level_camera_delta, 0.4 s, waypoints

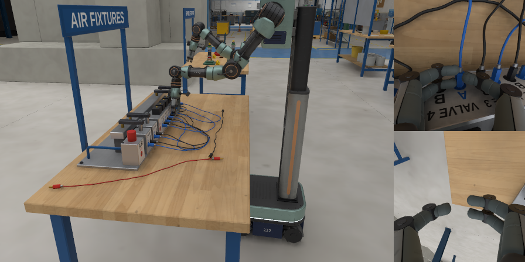R -53 323 2165, -26 92 30, -11 28 -95, 23, tips 0 -21 130, 12 19 131, -12 20 131. L -129 549 1667, -5 97 -24, -15 -24 -96, 5, tips 0 12 130, 12 -9 130, -12 -11 131. Base. Camera 584, 0 37 93, 100 1 0

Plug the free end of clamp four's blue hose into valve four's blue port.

R500500500500500500500t500500500i500500500 L502500500500498500503t500502500i500498500m500498500 B500500500
